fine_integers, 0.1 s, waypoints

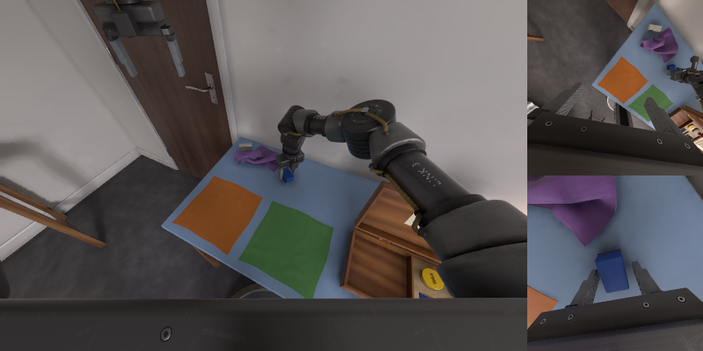R 630 -108 27, 0 0 -100, 42 -91 0, 59. L 602 265 469, 0 0 -100, 0 -100 0, 110. Base. Head 0 52. Camera 126 0 648, 62 0 -78, 0 -100 0
62971,-10829,2704,-30681,-6734,-38,5945,60158,26548,46868,31415,-3,-6,11000,0,0,0,-15,9013

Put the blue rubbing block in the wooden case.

62904,-10842,2684,-30679,-6736,-48,5445,60062,26628,46888,31418,-6,2,11000,-4,0,13,137,8980
